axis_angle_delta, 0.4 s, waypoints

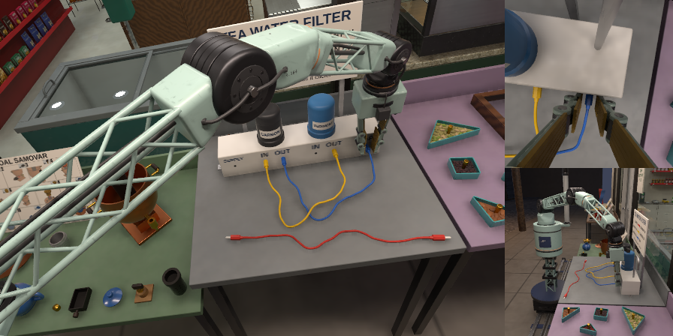R 896 681 69, 0 10 -99, 100 2 0, 28. Camera 597 -95 832, -8 70 -71, 99 -5 -15

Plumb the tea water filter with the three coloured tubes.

position: 0.7 -3.6 3.6; rotation: 0.01 -0.01 -1.00 13.9
